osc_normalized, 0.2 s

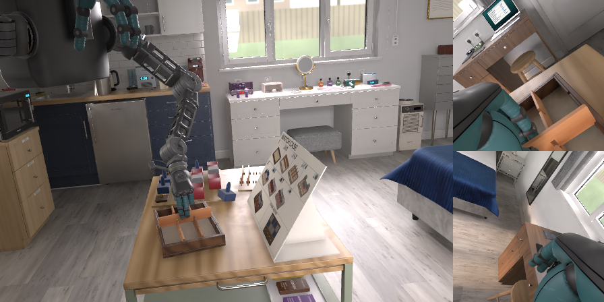R 598 -448 606, 0 0 -100, 100 0 0, 96, tips 15 -12 123, 21 106 124, 4 106 125, -13 107 122. L 412 1 67, 11 -3 -99, -65 76 -10, 1, tips 15 -38 124, 24 -53 125, 6 -53 126, -10 -42 56. Base. Camera 1032 -936 590, -42 87 -28, 91 41 -7

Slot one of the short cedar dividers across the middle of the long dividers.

[0.000, 0.000, 0.000, 0.000, 0.000, 0.000, -1.00, 0.000, 0.000, 0.000, 0.000, 0.000, 0.000, 0.000, 0.000, 0.000, 0.000, 0.000, 0.000, 0.001, 0.005, -0.014, -0.006, 0.015, 0.001, 1.00, 0.000, 0.000, 0.000, 0.000, 0.000, 0.000, -0.003, 0.005, -0.010, -0.007, -0.011, -0.009, 0.000, 0.000, 0.000]
